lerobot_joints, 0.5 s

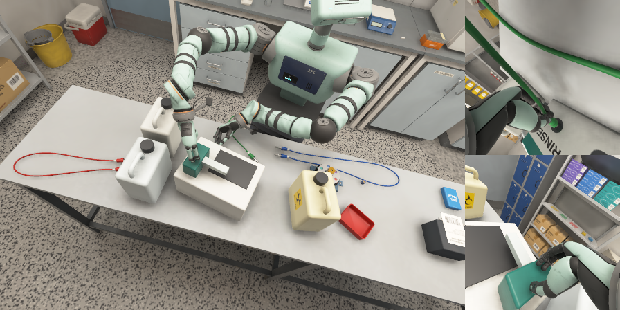R joints 103 53 -82 60 135 -66 15, 661 -160 203, -7 19 -98, 86 52 4, 27, tips 9 20 104, 20 59 105, 5 61 105. L joints 95 12 -94 95 33 -81 28, 501 -159 54, 97 13 -20, -6 94 34, 0, tips 14 -39 103, 21 -42 105, 5 -38 101. Torso joints 235. Base. Camera 991 81 853, -50 -18 -85, -48 87 11
{"right_j1.pos": 102.9, "right_j2.pos": 53.3, "right_j3.pos": -81.9, "right_j4.pos": 59.5, "right_j5.pos": 134.6, "right_j6.pos": -65.5, "right_j7.pos": 14.8, "right_grip.pos": 34, "right_thumb_x.pos": 9.3, "right_thumb_y.pos": 20.3, "right_thumb_z.pos": 104.3, "right_index_x.pos": 20.0, "right_index_y.pos": 59.4, "right_index_z.pos": 104.9, "right_middle_x.pos": 5.1, "right_middle_y.pos": 60.8, "right_middle_z.pos": 105.5, "left_j1.pos": 95.3, "left_j2.pos": 11.6, "left_j3.pos": -94.0, "left_j4.pos": 94.8, "left_j5.pos": 32.7, "left_j6.pos": -81.1, "left_j7.pos": 27.8, "left_grip.pos": 0, "left_thumb_x.pos": 13.8, "left_thumb_y.pos": -38.6, "left_thumb_z.pos": 103.0, "left_index_x.pos": 21.3, "left_index_y.pos": -41.5, "left_index_z.pos": 105.0, "left_middle_x.pos": 4.9, "left_middle_y.pos": -37.9, "left_middle_z.pos": 101.2, "t1.pos": 235.0, "forward.pos": 0.0, "left.pos": 0.0, "turn_left.pos": 0.0}

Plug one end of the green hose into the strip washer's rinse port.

{"right_j1.pos": 101.2, "right_j2.pos": 52.2, "right_j3.pos": -81.9, "right_j4.pos": 58.4, "right_j5.pos": 134.9, "right_j6.pos": -65.4, "right_j7.pos": 13.5, "right_grip.pos": 44, "right_thumb_x.pos": 11.2, "right_thumb_y.pos": 14.4, "right_thumb_z.pos": 105.4, "right_index_x.pos": 20.0, "right_index_y.pos": 60.0, "right_index_z.pos": 105.3, "right_middle_x.pos": 6.2, "right_middle_y.pos": 65.8, "right_middle_z.pos": 109.5, "left_j1.pos": 95.5, "left_j2.pos": 11.6, "left_j3.pos": -94.1, "left_j4.pos": 93.5, "left_j5.pos": 32.5, "left_j6.pos": -79.4, "left_j7.pos": 27.1, "left_grip.pos": 0, "left_thumb_x.pos": 15.8, "left_thumb_y.pos": -60.3, "left_thumb_z.pos": 91.5, "left_index_x.pos": 16.2, "left_index_y.pos": -29.4, "left_index_z.pos": 99.1, "left_middle_x.pos": 4.6, "left_middle_y.pos": -34.6, "left_middle_z.pos": 99.3, "t1.pos": 233.9, "forward.pos": 0.0, "left.pos": 0.0, "turn_left.pos": 0.0}
